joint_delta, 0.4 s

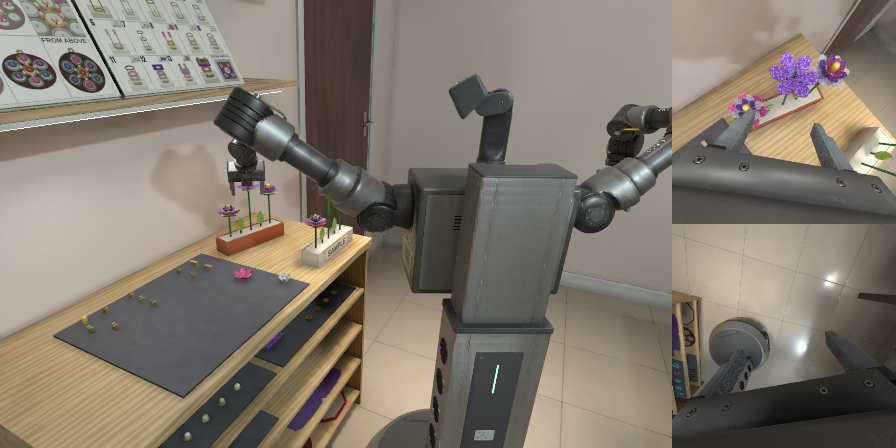R joints -5 128 3 117 -68 32 126, 360 -520 184, 0 0 -100, 0 -100 0, 110. L joints 22 130 -35 114 -35 13 -56, 390 643 220, 55 12 -82, 20 -98 -1, 78. Torso joints 601. Base. Camera -932 370 654, 92 -1 -38, -1 -100 1

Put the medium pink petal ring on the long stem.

R500500500501500499501500 L623511292551551527311496 B500500500
